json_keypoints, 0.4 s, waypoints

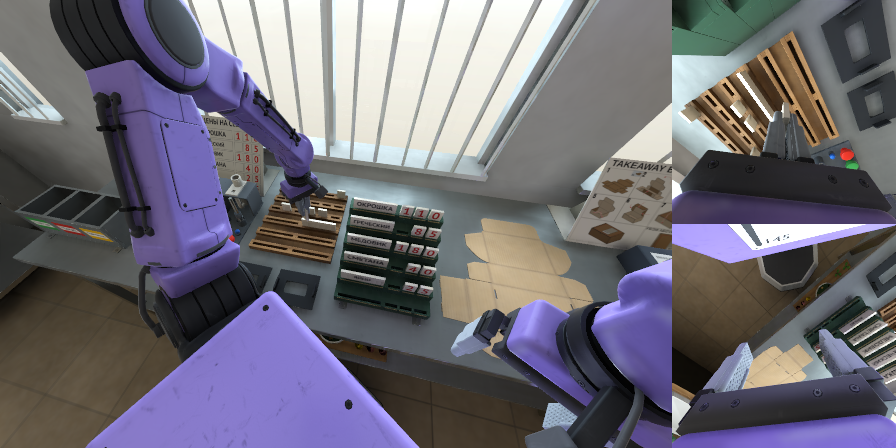R 257 -75 381, 0 0 -100, 0 100 0, 94. L 384 452 174, 1 1 -100, -99 17 -1, 7. Base. Head 43 51. Camera 105 52 695, 46 43 -78, 68 -73 0
{"right": {"points": [257.7, -75.4, 501.0, 257.4, -132.4, 381.0, 257.4, -18.4, 381.0]}, "left": {"points": [383.6, 451.3, 294.3, 371.2, 454.3, 174.2, 397.6, 449.7, 174.3]}, "base": [0.0, 0.0, 0.000], "head": [0.753, 0.892]}

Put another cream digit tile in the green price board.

{"right": {"points": [257.9, -75.4, 501.0, 257.7, -132.2, 381.0, 257.8, -18.2, 381.1]}, "left": {"points": [346.1, 320.4, 300.2, 339.5, 328.2, 180.2, 351.6, 312.3, 180.2]}, "base": [0.0, -0.1, 0.000]}
